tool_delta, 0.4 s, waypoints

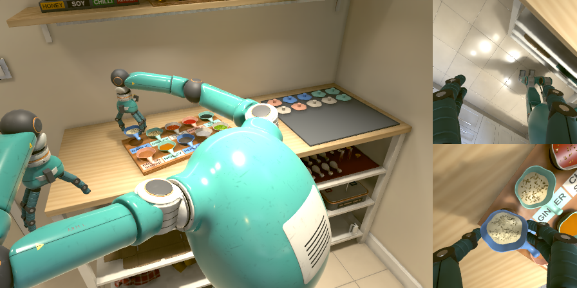R -391 634 1088, 1 100 0, 96 -1 -27, 70, tips 0 -47 145, 12 42 147, -12 40 147. L -421 523 524, 0 100 0, 62 0 79, 126, tips 0 75 145, 12 -74 147, -12 -74 147. Base. Camera 1578, -2 56 83, 100 4 0

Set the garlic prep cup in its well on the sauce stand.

R503502499500500500486t500507499i500495500m500493500 L499503499500500500500 B500499500
